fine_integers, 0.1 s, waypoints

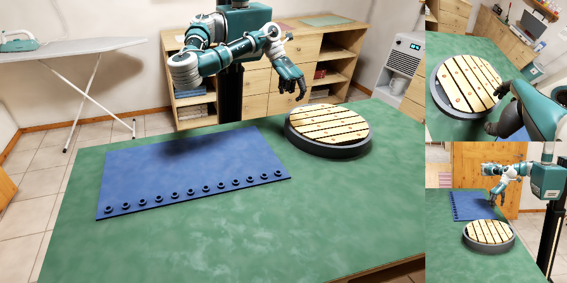R 388 86 161, -1 7 -100, 90 43 2, 60, tips 15 9 124, 24 84 126, 7 84 125, -10 40 65, -22 40 58. Base. Camera 1127 -379 586, -78 17 -61, 24 97 -4
38760,8580,16145,-16464,-26149,-841,5988,1481,949,12414,2374,8427,12558,670,8446,12500,-991,4048,6543,-2205,4024,5808,0,0,0

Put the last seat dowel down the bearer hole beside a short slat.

42274,-120,18784,-16715,-26511,-135,6026,1486,910,12413,2370,8438,12551,666,8467,12495,-993,4058,6505,-2108,3926,5898,-8,-9,1
